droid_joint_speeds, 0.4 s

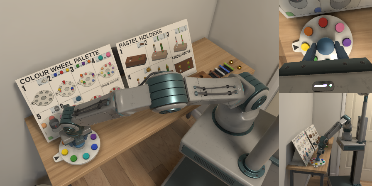R joints -69 60 -34 78 23 43 53, 514 447 51, 24 -7 -97, -31 -95 0, 51. Torso joints 579. Base. Camera -2 668 893, 43 -52 -74, -77 -64 0

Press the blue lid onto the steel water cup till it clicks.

[0.00, -0.02, 0.00, 0.01, 0.00, 0.01, 0.00, 0.44, 0.001, 0.000, 0.000, 0.000]
